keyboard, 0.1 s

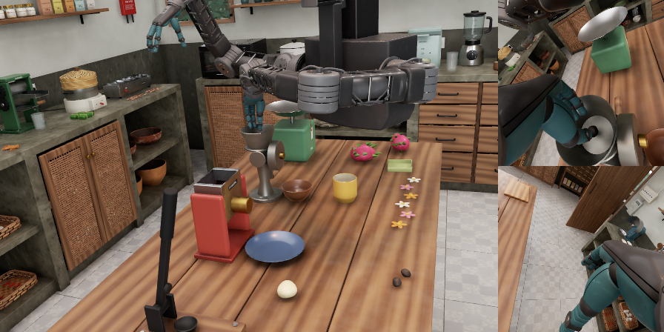R -295 167 1679, 0 100 0, -78 0 -63, 96, tips 15 -12 123, 21 106 124, 4 106 125, -13 107 122. L -6 442 1551, 1 100 -2, 16 -2 -99, 25, tips 15 -27 124, 21 -67 125, 4 -67 125, -12 -61 122. Base. Camera 1548, -3 35 93, 100 9 0

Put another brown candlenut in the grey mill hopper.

L> a1 r10 s6 z25
